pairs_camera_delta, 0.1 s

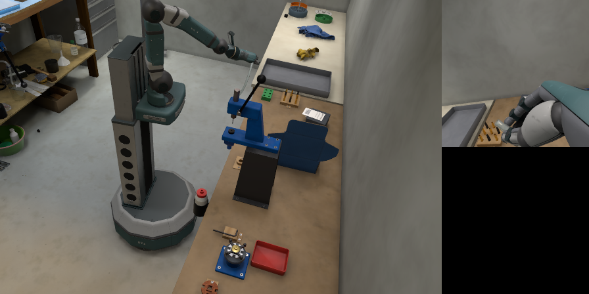R 169 -457 1810, 34 -1 94, 87 37 -31, 5, tips 14 36 125, 22 55 126, 4 58 126. Base. Camera 1169, 9 -75 -66

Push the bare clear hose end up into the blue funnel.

position x=+0 y=+0 z=+0 grip=-5 thumb thumb_x=+2 thumb_y=+23 thumb_z=-9 index index_x=-1 index_y=-14 index_z=-6 middle middle_x=+1 middle_y=-9 middle_z=-4 | base forward=-7 left=+0 turn_left=+7.0
